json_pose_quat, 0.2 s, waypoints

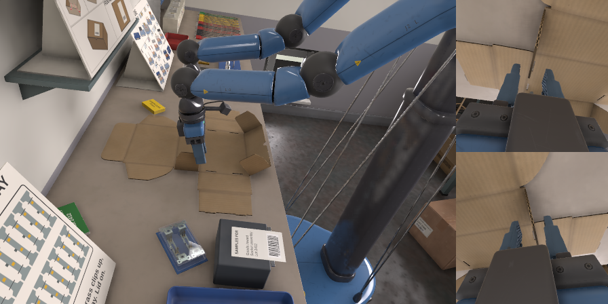R 565 -164 53, -16 0 -99, -1 -100 0, 38. L 538 71 67, -26 0 -97, -1 -100 0, 38. Base. Camera 575 788 623, -13 -79 -59, -99 4 15
{"right": {"position": [0.565, -0.164, 0.053], "rotation": [0.000, -0.997, 0.005, 0.079], "gripper": 0.038}, "left": {"position": [0.538, 0.071, 0.067], "rotation": [0.000, 0.992, -0.006, -0.130], "gripper": 0.038}, "base": [0.000, 0.000, 0.000]}

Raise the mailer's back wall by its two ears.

{"right": {"position": [0.566, -0.164, 0.053], "rotation": [0.000, -0.997, 0.005, 0.071], "gripper": 0.000}, "base": [0.000, -0.001, 0.001]}
